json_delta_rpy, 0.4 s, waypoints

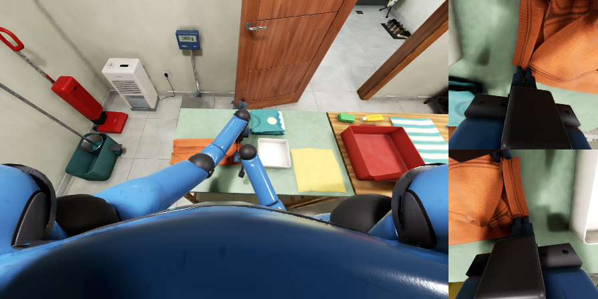R 424 -98 838, 26 0 -97, 0 -100 0, 5. L 550 -84 837, 0 1 -100, -3 100 1, 7. Base. Head 0 63. Camera 92 -1 1623, 45 0 -89, 0 -100 0

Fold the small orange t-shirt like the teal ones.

{"right": {"position": {"x": -1.0, "y": 1.7, "z": 3.7}, "rotation": {"roll": -0.1, "pitch": -0.2, "yaw": 0.1}, "grip": 0.08}, "left": {"position": {"x": 0.2, "y": 2.7, "z": 3.6}, "rotation": {"roll": -0.2, "pitch": 0.2, "yaw": 0.2}, "grip": 0.08}, "base": {"forward": 0.0, "left": -0.2, "turn_left": 0.0}, "head": {"pan": 0.8, "tilt": -0.1}}
